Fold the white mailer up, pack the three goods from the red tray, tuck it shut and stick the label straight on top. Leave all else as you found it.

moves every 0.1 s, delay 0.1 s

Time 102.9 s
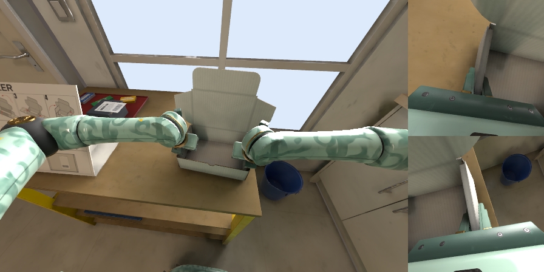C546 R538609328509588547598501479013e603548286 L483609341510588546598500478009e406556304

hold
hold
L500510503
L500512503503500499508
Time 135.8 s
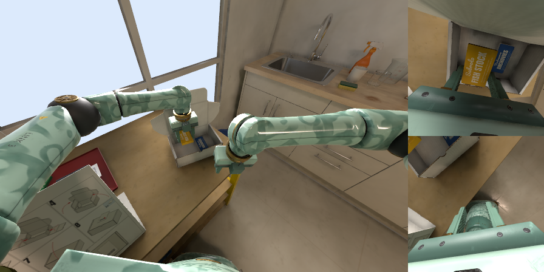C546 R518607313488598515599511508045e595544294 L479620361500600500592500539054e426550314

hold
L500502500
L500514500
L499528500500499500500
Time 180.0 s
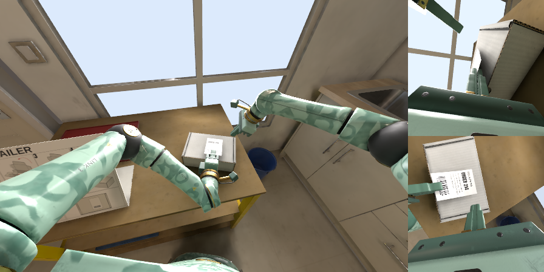C546 R532612361462590519516486598000e595550293 L511622345515521597497598479000e448568310

R500500499500499500500
R500499499
hold
L500500500
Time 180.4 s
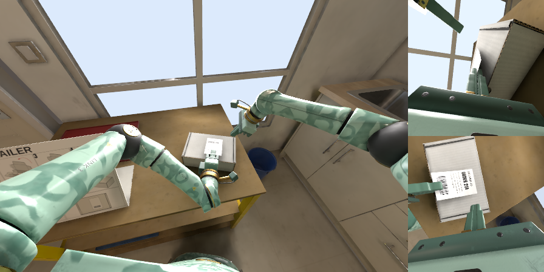C546 R532612361461590519515486598000e595551293 L511622345515521597497598479000e447568310

hold
hold
hold
L500495504501502500500
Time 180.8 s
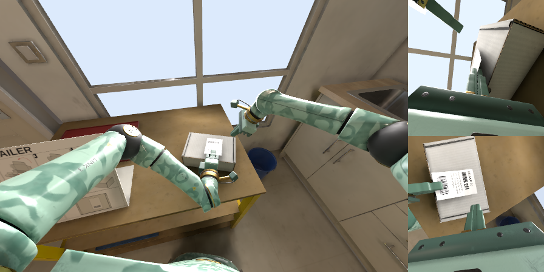C546 R532612361461590519515486598000e595551293 L511623345515521597497598479000e448568310

L501491507501503500500
L501492509500504500500e493490504
L501497507499505500500e491494502
L500502502e493502499
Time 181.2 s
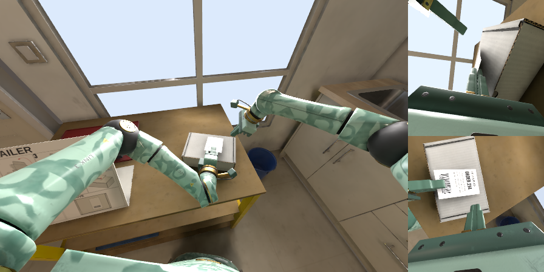C546 R532612361461590519515486598000e595551293 L511620348519521596496598480000e446565312

L499508497e496509497
L499507496
R500499500
hold
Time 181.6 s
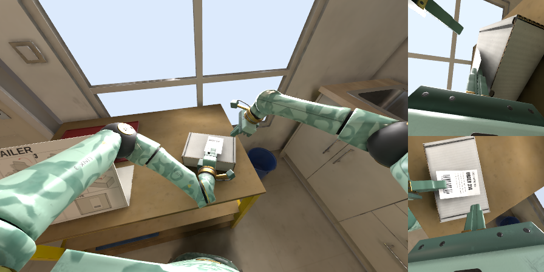C546 R532612361461590519515486598000e595551293 L511623348521521595495598479000e444567311

hold
L502495499501497500500
L503492499501494500500
L502498497500495500500
L501505496
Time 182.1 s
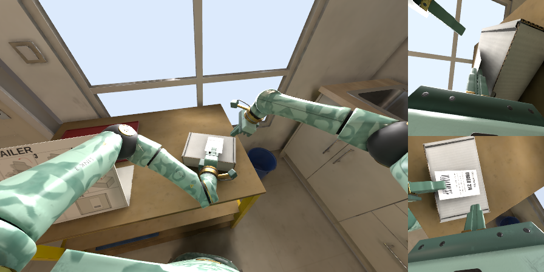C546 R532612361461590519515486598000e595551293 L511621348517520596496598480000e445568310

L500505497
hold
hold
hold
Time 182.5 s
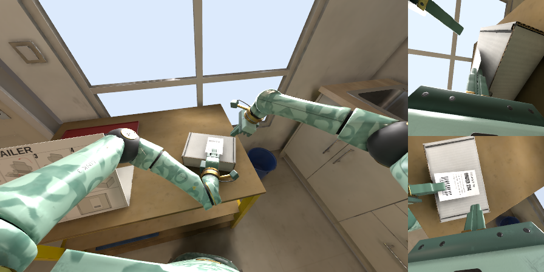C546 R532612361461590519515486598000e595551293 L512623347515521597497598480000e446570309

R488504501
R476508503e481501509
R465512505 L499500500
R461513506
